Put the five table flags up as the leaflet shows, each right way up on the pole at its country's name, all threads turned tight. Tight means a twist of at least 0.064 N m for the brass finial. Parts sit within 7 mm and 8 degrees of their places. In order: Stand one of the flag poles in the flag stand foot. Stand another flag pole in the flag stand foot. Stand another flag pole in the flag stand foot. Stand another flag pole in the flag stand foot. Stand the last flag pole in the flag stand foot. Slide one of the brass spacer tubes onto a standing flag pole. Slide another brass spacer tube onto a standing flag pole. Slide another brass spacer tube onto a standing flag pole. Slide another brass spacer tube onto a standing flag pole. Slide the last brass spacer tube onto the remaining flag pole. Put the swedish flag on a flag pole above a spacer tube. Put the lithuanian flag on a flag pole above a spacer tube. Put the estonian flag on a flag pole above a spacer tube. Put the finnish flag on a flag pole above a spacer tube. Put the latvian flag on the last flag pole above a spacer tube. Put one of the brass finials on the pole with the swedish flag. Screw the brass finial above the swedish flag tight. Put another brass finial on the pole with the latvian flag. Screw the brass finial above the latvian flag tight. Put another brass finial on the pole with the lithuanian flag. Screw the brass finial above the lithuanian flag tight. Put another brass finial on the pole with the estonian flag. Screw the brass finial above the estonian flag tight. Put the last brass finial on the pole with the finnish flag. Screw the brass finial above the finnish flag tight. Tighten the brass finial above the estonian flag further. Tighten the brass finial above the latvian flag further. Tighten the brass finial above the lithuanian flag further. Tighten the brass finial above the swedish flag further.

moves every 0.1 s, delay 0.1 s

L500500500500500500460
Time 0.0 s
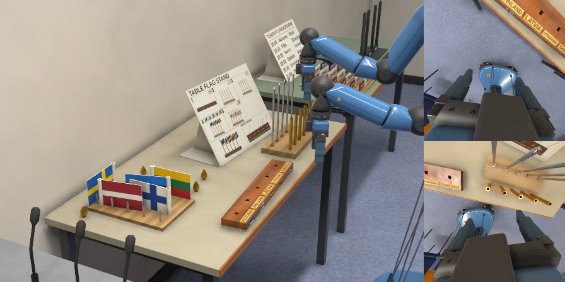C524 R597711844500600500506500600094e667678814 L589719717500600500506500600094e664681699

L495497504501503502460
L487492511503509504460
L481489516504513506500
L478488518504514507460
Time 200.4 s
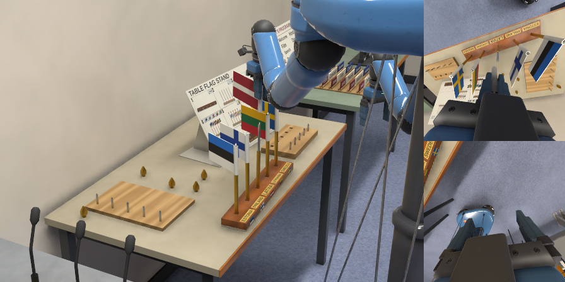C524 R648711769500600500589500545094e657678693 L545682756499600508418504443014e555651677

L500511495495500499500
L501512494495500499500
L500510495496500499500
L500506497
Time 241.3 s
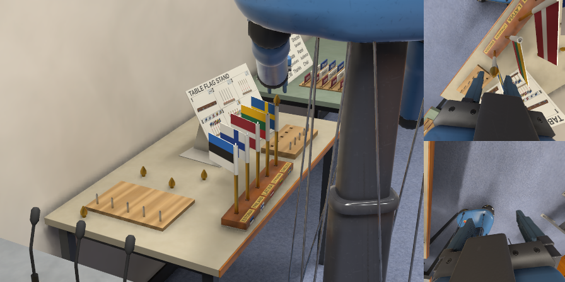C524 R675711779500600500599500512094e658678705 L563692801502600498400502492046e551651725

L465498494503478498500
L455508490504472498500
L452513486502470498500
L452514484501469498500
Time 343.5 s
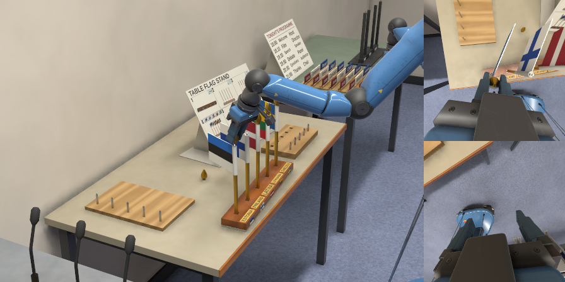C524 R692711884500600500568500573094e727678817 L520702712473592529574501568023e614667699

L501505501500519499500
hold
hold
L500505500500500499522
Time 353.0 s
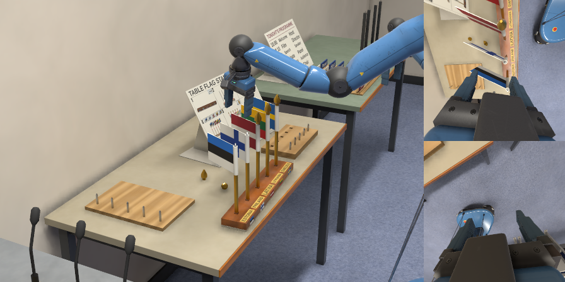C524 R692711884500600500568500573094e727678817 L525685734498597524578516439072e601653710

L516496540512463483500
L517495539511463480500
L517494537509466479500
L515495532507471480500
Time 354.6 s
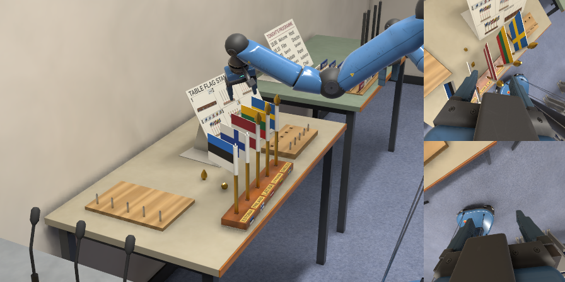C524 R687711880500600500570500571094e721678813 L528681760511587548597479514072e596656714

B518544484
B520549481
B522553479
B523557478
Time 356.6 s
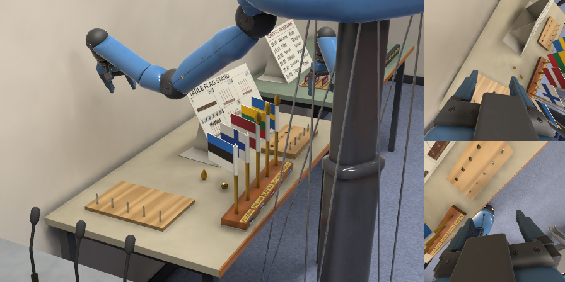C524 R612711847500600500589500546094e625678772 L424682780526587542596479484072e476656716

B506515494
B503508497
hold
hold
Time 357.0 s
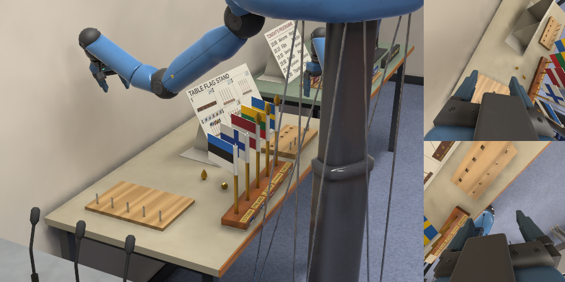C524 R609711846500600500589500545094e618678770 L419682782527587542596479483072e469656718

hold
hold
hold
hold
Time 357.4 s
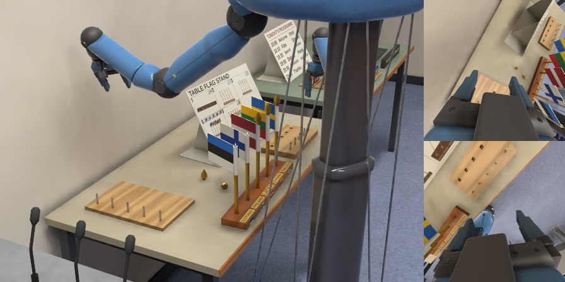C524 R610711846500600500589500545094e619678770 L420681782526587542596479483072e469656718

L510511498499495493500
L523522496497489486500
L532531494496485481500
L537534493495483478500
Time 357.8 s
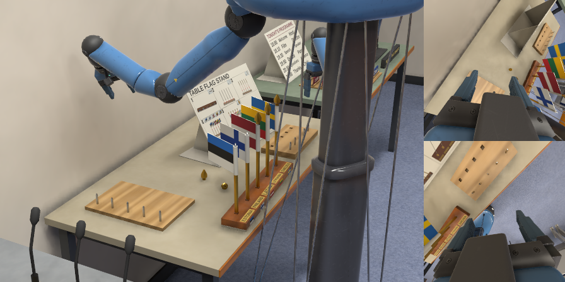C524 R609711846500600500589500545094e618678770 L426688781534584543594465494072e471659716

L539537492493482476500
L539537492492481476500
L538538492491480476500
L538537492490480476500
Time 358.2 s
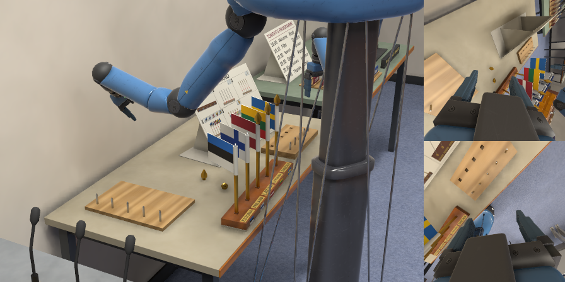C524 R609711846500600500589500545094e619678770 L443704778550574546573436524072e481669710

L538536492489479476500
L539536492488479476500
L539536492487479476500
L538536491486478476500
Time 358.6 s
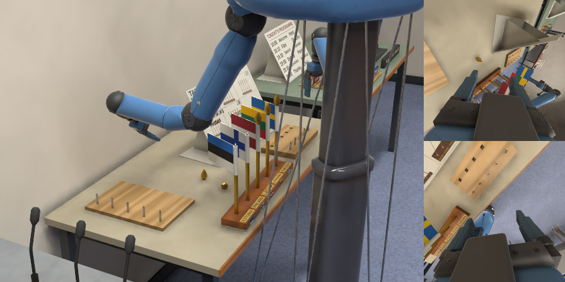C524 R609711846500600500589500545094e619678770 L460721775559562552533423554072e492678703

L537536491485478476500
L537536491485478476500
L537536491484477476500
L537536491483477476500
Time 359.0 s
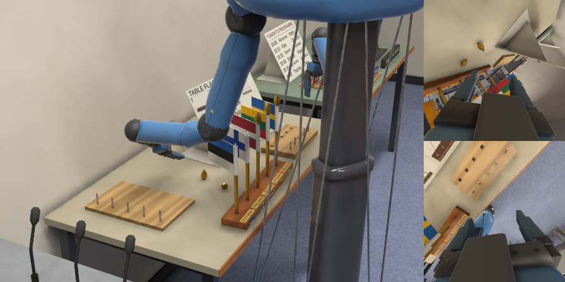C524 R609711846500600500589500545094e619678770 L477737771561552560483434574072e504683696

L537536491483477477500
L536536490482477477500
L536536489482477478500
L535535489482478479500
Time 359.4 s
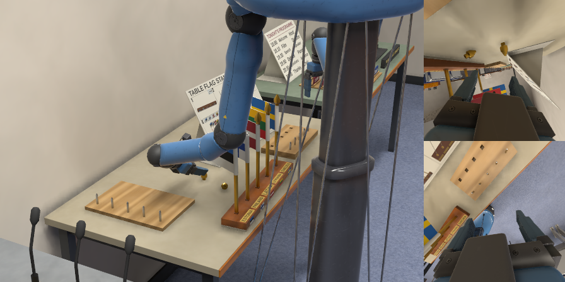C524 R609711846500600500589500545094e619678770 L493753767556548568439469573072e517687689

L529530490485481483500
L521523493489486488500
L511512496494492494500
hold
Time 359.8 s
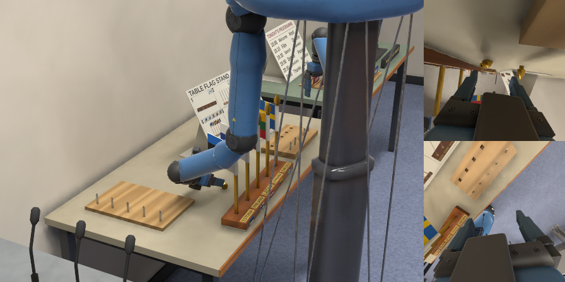C524 R609711846500600500589500545094e619678770 L505765763550549571418500557072e525687683

L500500500500500500500
hold
hold
hold
hold
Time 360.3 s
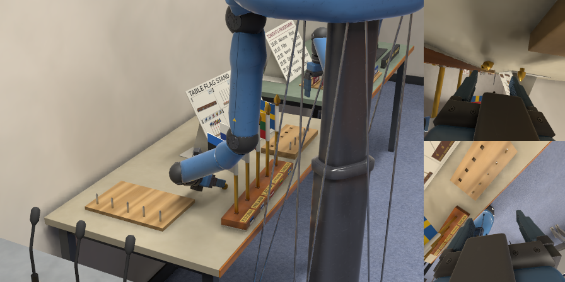C524 R609711846500600500589500545094e619678770 L505766763549550571418500557072e526687682

L500499500
L501499500
hold
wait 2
L506504505
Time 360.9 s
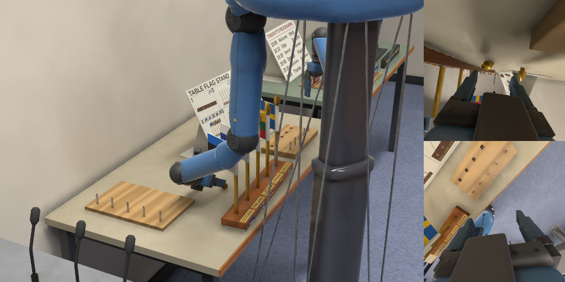C524 R609711846500600500589500545094e619678770 L505765763549550571418500557072e526687682

L512508510
L514510511
L512509510
L509508508
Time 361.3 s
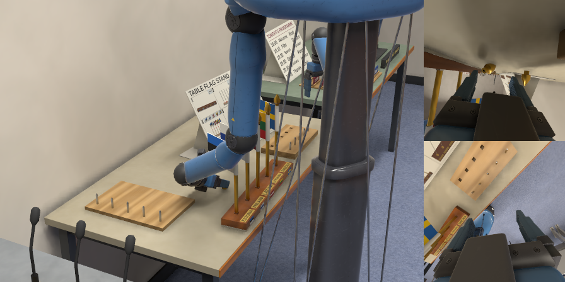C524 R609711846500600500589500545094e619678770 L510768767549550571418500557072e525687683

L506507506
L505506506
L504505506
L503504504
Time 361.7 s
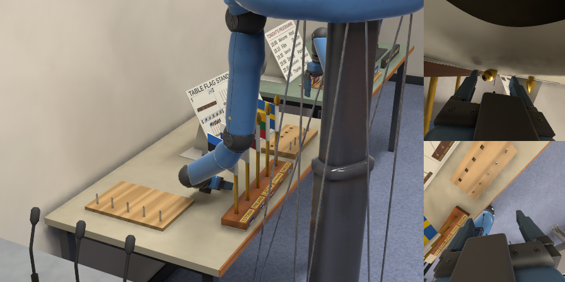C524 R609711846500600500589500545094e619678770 L513772770549549572418500557072e523687686

L501501501
hold
L500500499500500501460
L500500500500500500460
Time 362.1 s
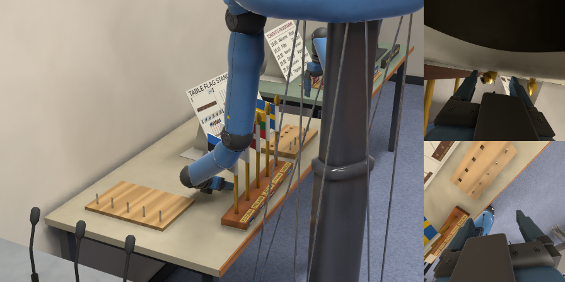C524 R609711846500600500589500545094e619678770 L513773771549550572418500557072e522687687

L500500500500500500460
hold
L500499500500500500460
L500499500500500500460
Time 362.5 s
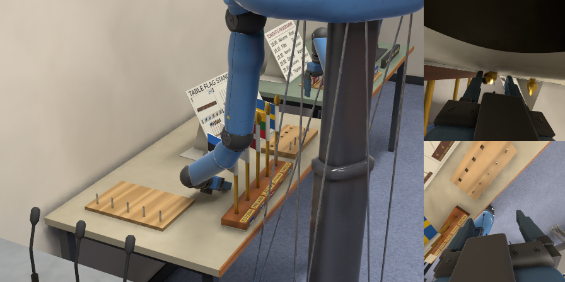C524 R609711846500600500589500545094e619678770 L513773771549550571418500557043e522687687

L500500499500500500468
hold
hold
hold
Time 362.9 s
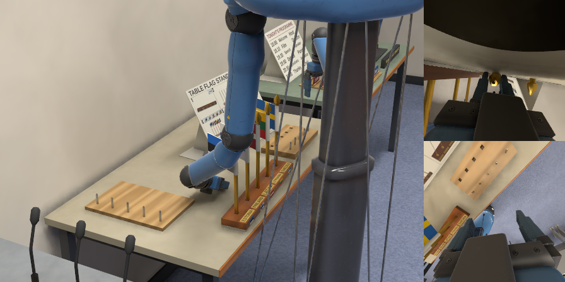C524 R609711846500600500589500545094e619678770 L513773771549550571418500557026e523687687

hold
hold
L494493495
L488487489
L486485486
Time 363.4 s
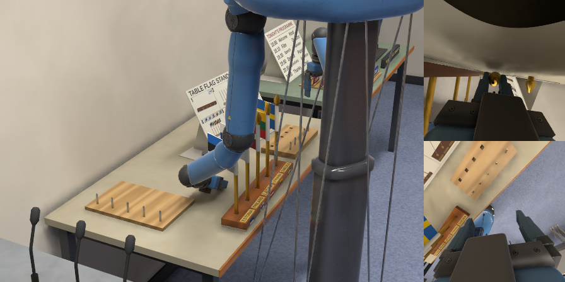C524 R609711846500600500589500545094e619678770 L512771770549550571418500557025e523687686

L485484485
L482483481497501500500
L479484475493504502500
L478493463486511508500
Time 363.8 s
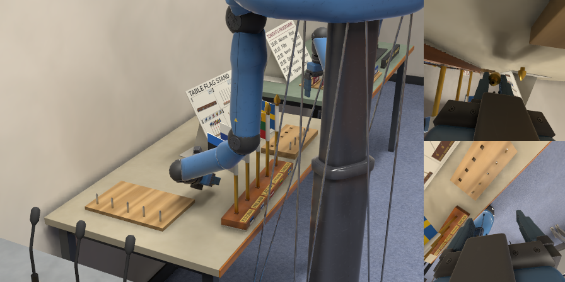C524 R609711845500600500589500545094e619678770 L504764761550552569418501558025e527687681

L478502452480518513500
L480506445477522514500
L481507443477525513500
L483507444480530513500
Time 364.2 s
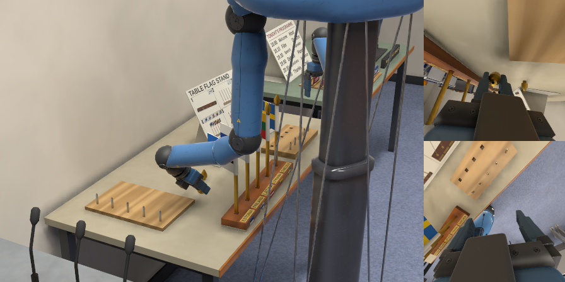C524 R609711846500600500589500545094e619678770 L496764743552574542433506574025e528687681

L484506447483535512500
L488505451486539509500
L490503454489541505500
L492502456490541501500
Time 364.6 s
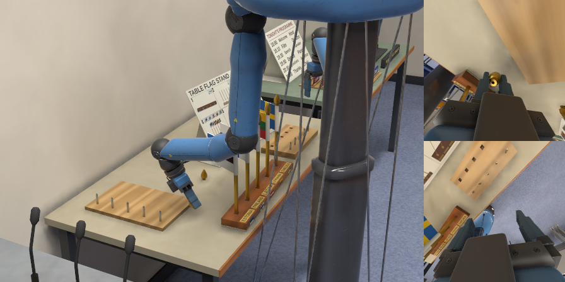C524 R609711846500600500589500545094e619678770 L489767717546588490481521596025e526687682

L493501457490541497500
L494500457490540492500
L495499458490539488500
L496498460490538484500
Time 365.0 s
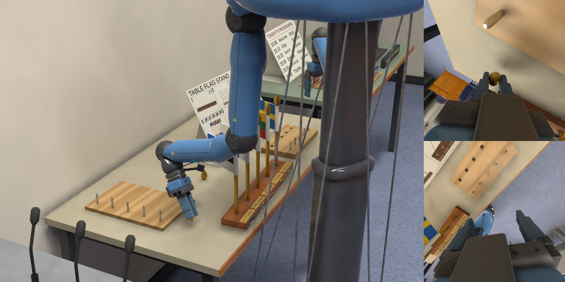C524 R609711846500600500589500545094e619678770 L487767698535581453539532586025e525687683

L497499461490536480500
L498501463490534477500
L500502467490531475500
L503504473492527474500
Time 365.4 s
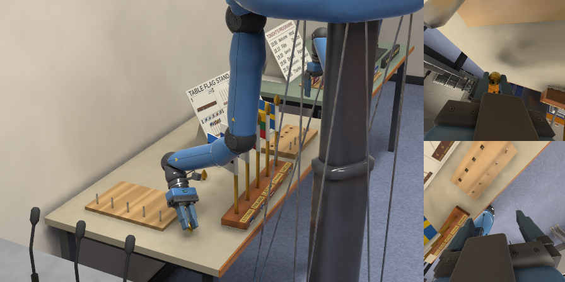C524 R609711846500600500589500545094e619678770 L486767681526563427584522549025e525687683

L504506479494521477500
L502504488496512486500
hold
hold
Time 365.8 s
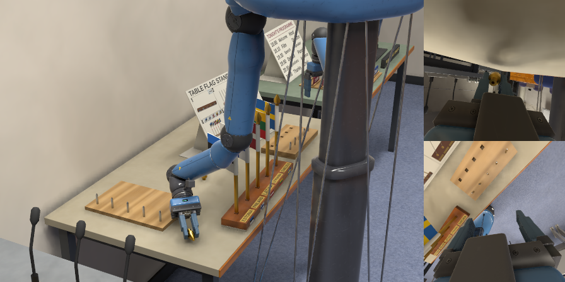C524 R609711846500600500589500545094e619678770 L487769674522550416597500525025e522687686

hold
L501505500
L501510499
L500510500
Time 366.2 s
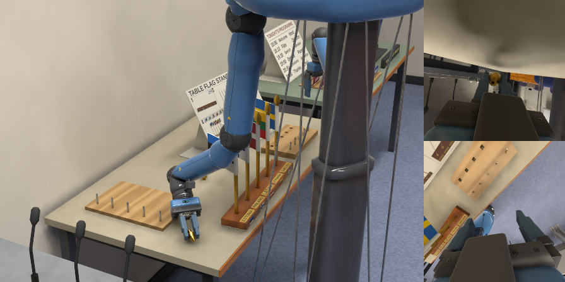C524 R609711846500600500589500545094e619678770 L487770674522550416597500525025e521687686

L500507500
L500504500
hold
hold
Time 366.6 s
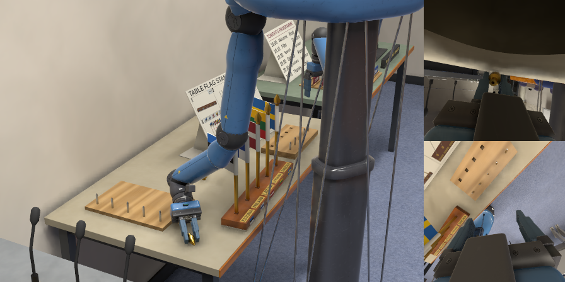C524 R609711846500600500589500545094e619678770 L487773674522549416597500525025e519687688

hold
R498493493506499501500 L500500500501500500521
R497487487512499501500 L500499500
R496483482515499502500 L499491500500500500500
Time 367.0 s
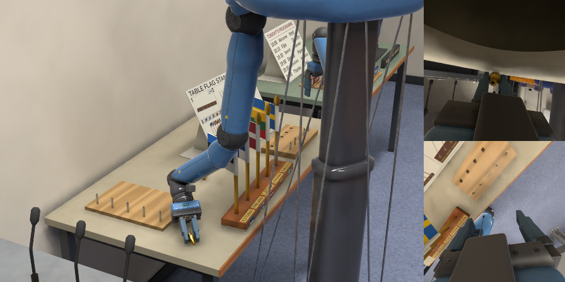C524 R609709844499600507589498546094e619679768 L487773674521550416597500525025e519687688

R496481480516499502500 L500482499
R497480480516498502500 L501478499
R497481481515498502500 L500477500
R497483483514498503500 L497479504503500503500
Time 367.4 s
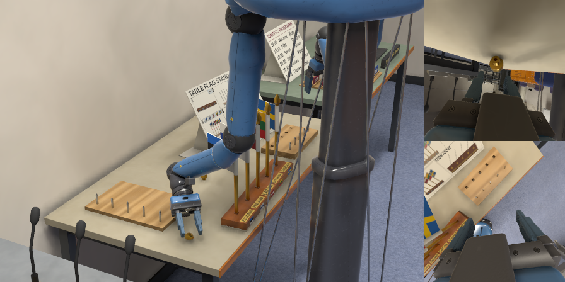C524 R607701835496595530588489546094e620685752 L487765674521550416597500525046e524687684

R497485486512498502500 L494482510508499506500
R498491492506499501500 L493488527516492509500
L493494544522485512500
L495496555523482511500
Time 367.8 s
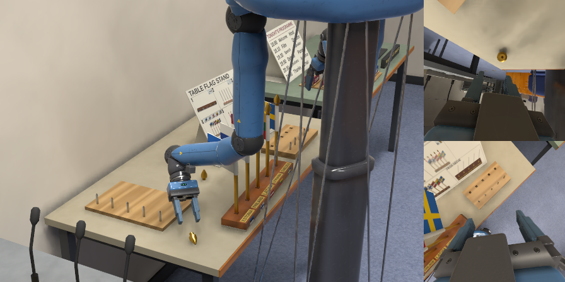C524 R606696830493590543587485546094e622687740 L485758682521567429594505533046e530687679

R500501501500500500500 L498494560523481509500
L501491560521480506500
L504489559519480502500
L505486558517481499500
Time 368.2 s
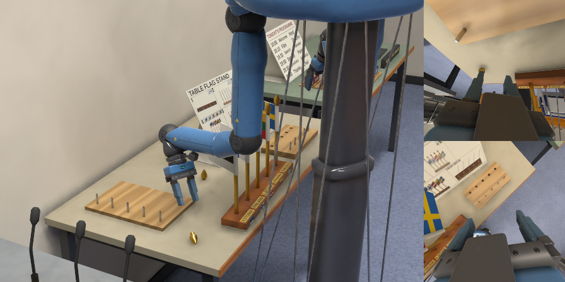C524 R606696831493590543587485546094e622687739 L484755708527588461580501560046e529687680

L505483558516482497500
L506482557515482494500
L507480557513482492500
L509478556510483490500
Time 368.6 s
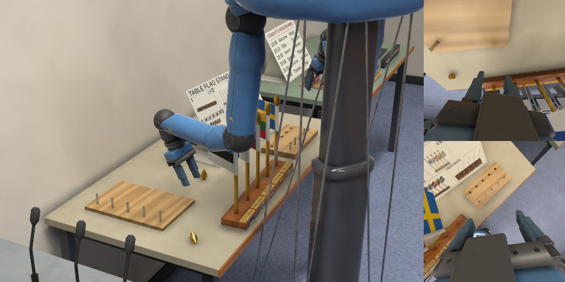C524 R606696830493590543587485546094e622687739 L486748733539592491561482577046e524687685

L510477554508484490500
L510478554506484491500
L511479554505483493500
L512479554504482494500
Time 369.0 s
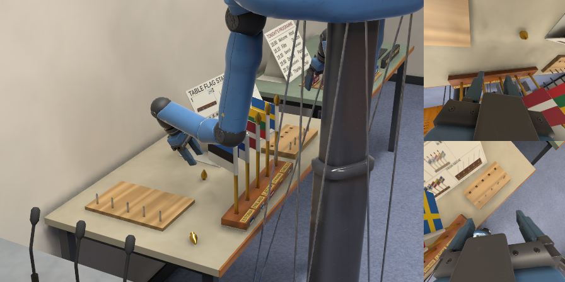C524 R606696830493590543587485546094e622687739 L490738757550586512538466586046e517686692

L513480554504482493500
L513480554504481492500
L513479554503480492500
L513479554502479491500
